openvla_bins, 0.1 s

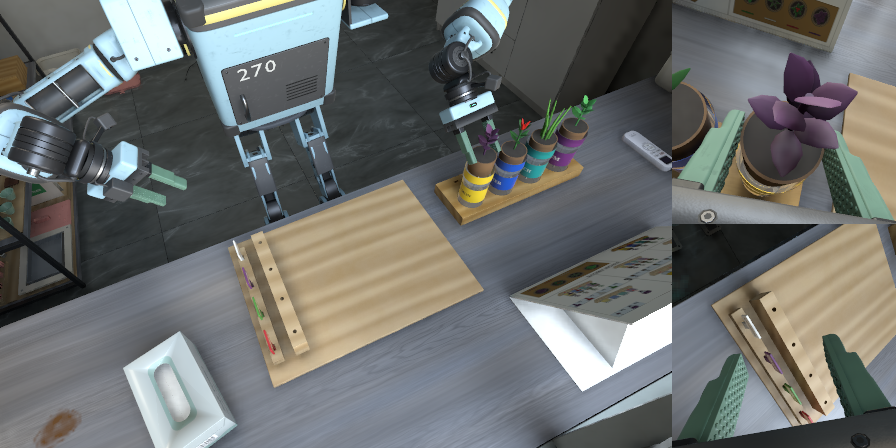R -316 -62 758, 59 26 77, 78 -43 -45, 56. L 329 -159 893, 40 91 14, -88 42 -23, 57. Base. Camera 841, -7 -58 -81

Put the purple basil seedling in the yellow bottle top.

128 128 128 128 128 128 130 129 131 132 128 128 128 126 128 128 128
